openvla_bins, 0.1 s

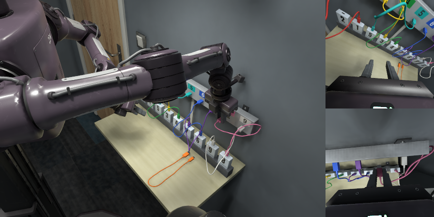R 219 37 862, 19 65 73, 63 50 -60, 15. L -99 17 967, 58 35 74, 76 9 -64, 36. Base. Camera 796, 0 -77 -63

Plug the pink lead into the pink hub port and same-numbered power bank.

129 128 129 128 128 128 1 127 128 128 128 128 127 84 128 128 128
